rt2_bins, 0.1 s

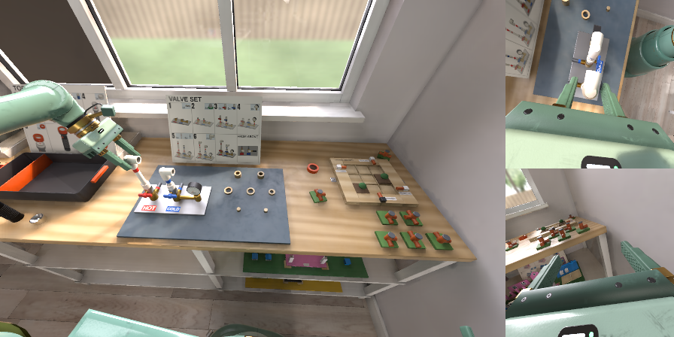R 237 -531 30, 98 -20 -7, -20 -98 -3, 110. L 474 455 219, 6 -47 -88, -99 -13 0, 44. Camera 146 14 593, 69 12 -71, 18 -98 0

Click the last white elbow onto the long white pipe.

0 128 128 128 128 128 128 0 127 131 134 128 128 128 153
